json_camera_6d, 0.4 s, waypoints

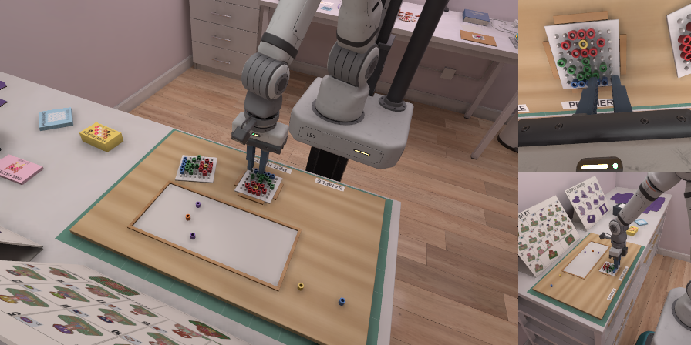R -6 -15 722, -8 72 69, -93 -31 21, 18. Camera 528, 8 -72 -69
{"arm": {"position": [-0.006, -0.015, 0.722], "rotation": [-0.367, 0.625, -0.689, -0.927, -0.309, 0.213], "gripper": 0.018}}

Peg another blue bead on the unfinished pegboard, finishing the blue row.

{"arm": {"position": [-0.003, -0.027, 0.711], "rotation": [-0.366, 0.625, -0.690, -0.927, -0.309, 0.212], "gripper": 0.058}}
